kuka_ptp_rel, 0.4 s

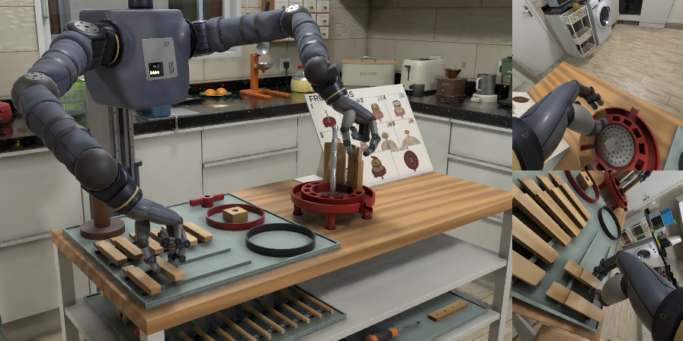R joints 64 56 -79 45 129 -61 -106, 601 -482 40, 24 -8 -97, 30 95 0, 17, tips 15 30 124, 24 62 125, 6 63 125, -10 40 61, -21 39 55. L joints 102 14 -122 71 70 -54 118, 717 73 168, 18 -33 -93, -77 -63 7, 26, tips 16 -26 125, 24 -67 125, 6 -67 125, -10 -40 66, -21 -39 59. Torso joints 809. Base. Camera 1328 -1183 499, -57 78 -27, 81 59 0

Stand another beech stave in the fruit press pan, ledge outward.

R: PTP_REL {A1 9.28, A2 1.84, A3 -2.59, A4 7.75, A5 -4.22, A6 -6.56, A7 16.67}
R: GRIP(2.7)
R: SET_ring({ring_x 0.2, ring_y 1.2, ring_z -2.4})
R: SET_little({little_x -0.6, little_y 0.1, little_z -1.3})
L: PTP_REL {A1 6.35, A2 1.08, A3 2.10, A4 1.62, A5 5.48, A6 -3.66, A7 -5.01}
L: GRIP(25.9)
SET_torso({t1 -1.2})
